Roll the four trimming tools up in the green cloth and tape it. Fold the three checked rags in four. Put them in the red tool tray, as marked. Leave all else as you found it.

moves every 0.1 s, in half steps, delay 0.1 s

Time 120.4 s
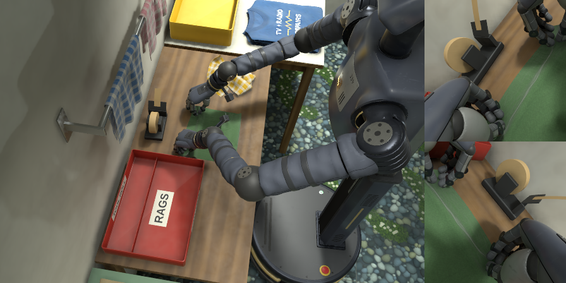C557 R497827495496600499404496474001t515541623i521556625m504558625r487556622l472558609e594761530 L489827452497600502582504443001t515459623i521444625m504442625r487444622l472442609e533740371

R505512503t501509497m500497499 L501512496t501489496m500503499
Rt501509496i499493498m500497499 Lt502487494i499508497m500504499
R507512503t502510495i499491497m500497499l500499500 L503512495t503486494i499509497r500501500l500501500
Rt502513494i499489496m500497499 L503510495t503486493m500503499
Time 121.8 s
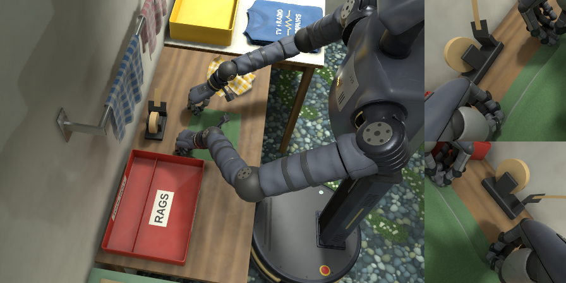C557 R497827495496600499403496474000t515550620i522555625m504553624r487551622l472553609e595761530 L489827452497600502582504443000t514452621i521445625m504446624r487449622l472447609e534740371

L503510495
R506510501502500498500 Lm500504499
R506508501 L503506495498500500500t501504504i500503501m500502502r500504500l501504500
Li500498501
L502506498t501501502m500504500
R498500500500500500500 L498500500500500500500t501497500m500506499
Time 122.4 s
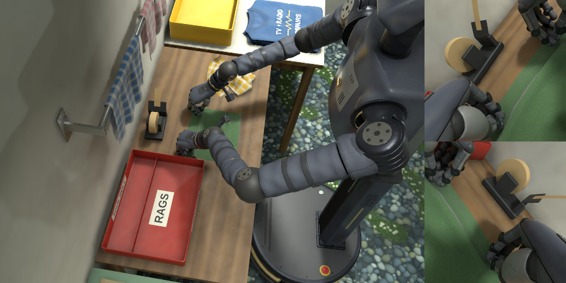C557 R497827495496600499403496474000t515550620i522555625m504553624r487551622l472553609e595762530 L490827452497600502582504443000t514455625i521444626m504447626r487453622l473450610e534740370

Lt501498499i499504499m500501499
Lt501489495i499511497m501505498
Lt502478491i499515495m501507497
Lt503475489i499516494m501508496
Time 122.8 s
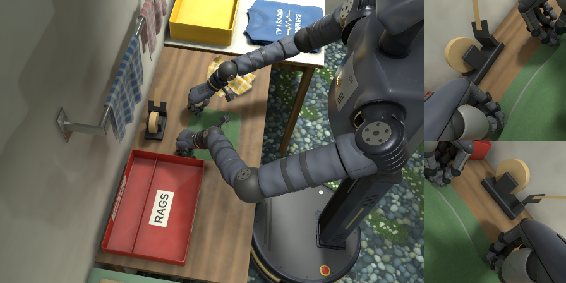C557 R497827495496600499403496474000t514550620i522554625m504553624r487551622l472553609e595762530 L489827452497600502582504443000t515454624i521446626m504449626r487453622l473451609e534740370

hold
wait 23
L502498500t503481491i498514494m501506497r500499500l499499500
R500498500500500498500 L502496500500498500500t502492496i498508496m500502498r500496500l499496500
R502496500 L500490502t501509500i499497499m500492500r500490500l499490500
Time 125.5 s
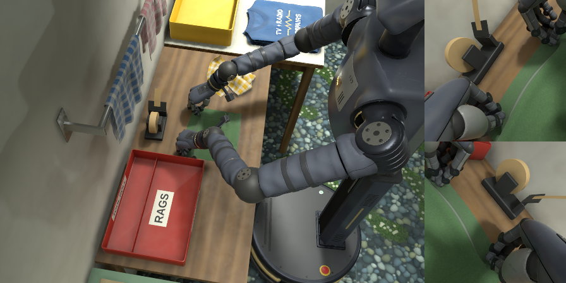C557 R497827495496600499403496474000t514550620i522554625m504553624r487551622l472553609e595761530 L490827452497600502582504443000t515452624i522446626m504450626r487453622l472451609e534740370

R500494498502500498500 L502486502500496500500t500509501i499500500m500496500r500493500l500494500
R500492498503500495500 L504486501500494500500t500515501i500492500m500491500r500491500l500491500
R500492498501500496500 L507490503500494498500t500507501i500498500m500497500r500496500l501496500
R500494500 L509494502500494498500t500511500i500490500m500490500r500489500l500489500
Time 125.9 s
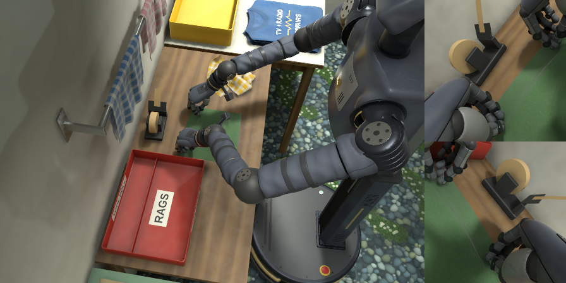C557 R497826495499600500403499474000t515550620i522554625m504553624r487551622l472553609e594761530 L490824452497600502584504446003t515462624i521443626m504444625r487444622l472442609e533739369

R500496500 L511496502500494500500t500503500i500498500m500497500r500496500l500496500
R500496500 L511500502t500510500i500491500m500490500r500490500l501491500
L504500499500498500500t500516500i500485500m500485500r500486500l500487500
L500500500i500485500m500485500r500486500l500487500
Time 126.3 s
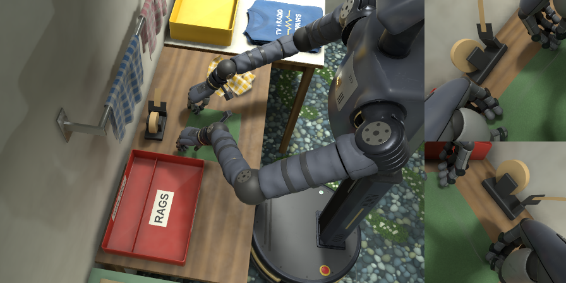C557 R497825495500600500403500474000t515550620i522554625m504553624r487551622l472553609e594761530 L492824453497600502586504449020t515470625i521436626m504436625r487435622l472433609e534740369

Lr500490500l500490500
Rt502507497i498490496m500499499 L500500500
Rt501498501i499496499m499501501 Lt500499500i500502500m500502500r500501500l500501500
Rt500492502i499499500m499503501 L502502500t500506500i500494500m500494500r500494500l500494500
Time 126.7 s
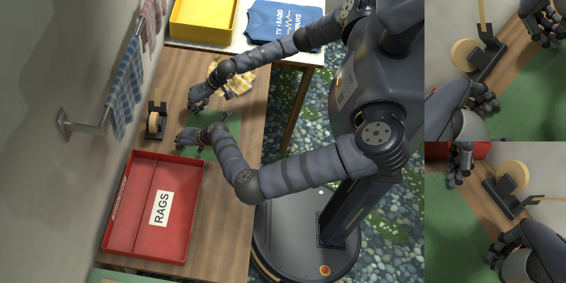C557 R497825495500600500403500474000t514550620i522554625m504553624r487551622l472553609e594761530 L492824453497600502586503449049t515485625i521421626m504421625r487421622l472419610e534740369

L506506501500498500500t500508500i500492500m500492500r500492500l500492500
L508508500500496500500
L509508502500496500500
Rt501497502i500497501m500497501 L509508502500496500500
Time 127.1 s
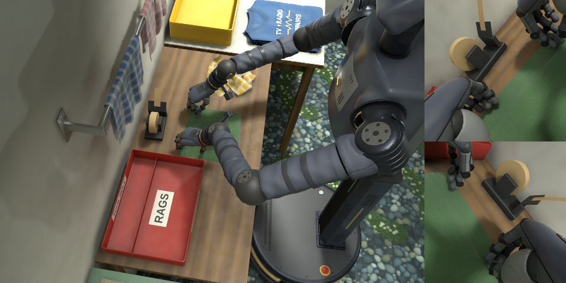C557 R497825495500600500403500474000t514543622i521554625m503556625r487551622l472553609e594761530 L493825453497600502587503451062t514491625i521414626m504414625r487414622l472411609e535741369

Rm500496501 L508508500500496500500
Rt500499501m500495500 L506506501500496500500
Rt500502500i500498499
Rt501507498i499495498m501497499
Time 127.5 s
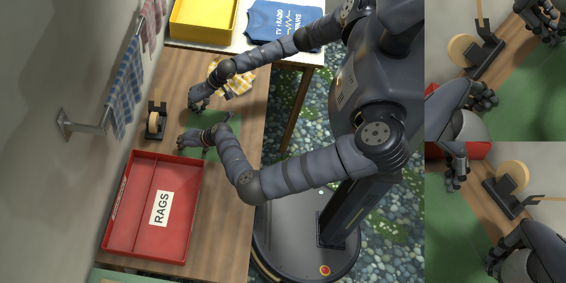C557 R497825495500600500403500474000t514540624i521551626m503552626r487551622l472553609e594761530 L494826453497600502588503453064t514493625i521414626m504414625r487413622l472411609e536743370

Rt503516494i499491496m501496498
Rt502508497i499497498m500499499
Rt501503499i501500500 L500502498
L500506498
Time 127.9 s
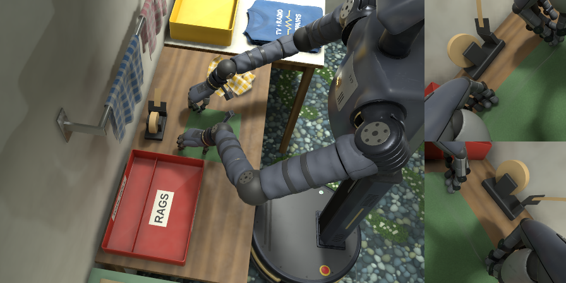C557 R497825495500600500403500474000t513540624i521548625m504550624r487551622l472553609e594761530 L495826453497600502588503453064t514493625i521414626m504414625r487413622l472411609e536743370

Rt501503499i501501500 L500510500
L500510500
Lt501500500
Lt502499500m500501500r500501500l500499500
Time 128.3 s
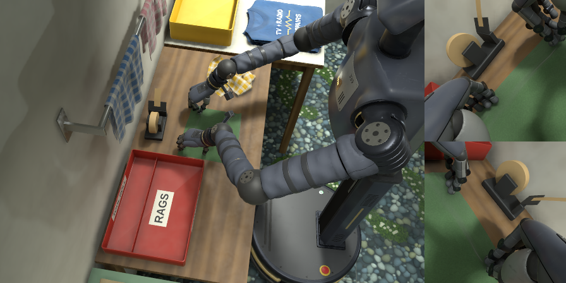C557 R498825495500600500403499474000t513540624i522548625m504550624r487551622l472553609e594761530 L494827453498600502588503453065t514493624i521414626m504414625r487413622l472411609e536743371

Lt502497500i500501500r500506500l500505500
Rt501503499 L500508500t502490500i500504500m500503500l500506500
Lt502482499i500508499m500504499
Lt502474497i500512499m500507499r500502500l500501498
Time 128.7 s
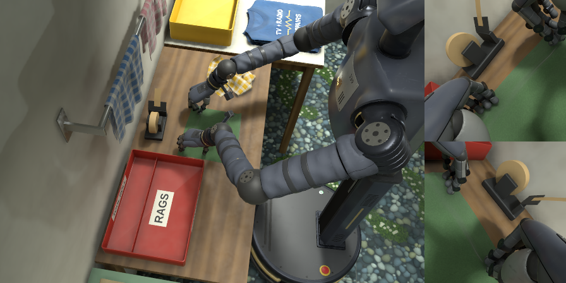C557 R497825495500600500403500474000t513540624i522548625m504550624r487551622l472553609e594761530 L494827453498600501588502453061t514492624i521416626m504416625r487418622l473417611e536743371

L498508498t502480498m500506500r500504500l500503499
L496506499500500502500t500509501i500496501m500499501r500498500l500497500
Lt499519502i500492501l500497500
Lt499522501
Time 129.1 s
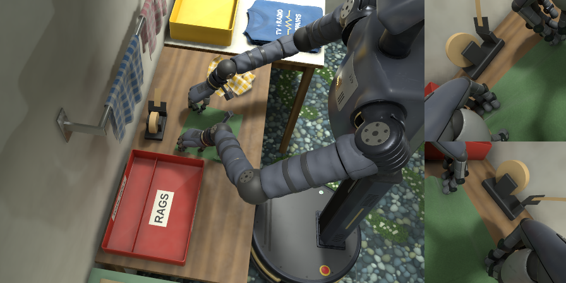C557 R497825495500600500403500474000t513540624i522548625m504550624r487551622l472553609e594761530 L494827453497600502588503453041t516477623i521422626m504420625r487419622l472417609e536743371

L504508497t499518500l500499500
Li500501500m500501500r500501500l500501500
Ll500501500
L502508498t501503501
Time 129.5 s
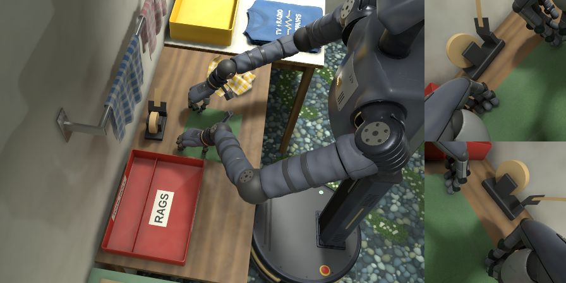C557 R497825495500600500403500474000t513540624i522548625m504550624r487551622l472553609e594761530 L494827453497600502588503453061t514494624i521419626m504418625r487418622l473416609e536743371

Rt501503499 L500510498t501501501
Lt501499501
Lt501497500
L502510498t501496500
L502508498t501495500
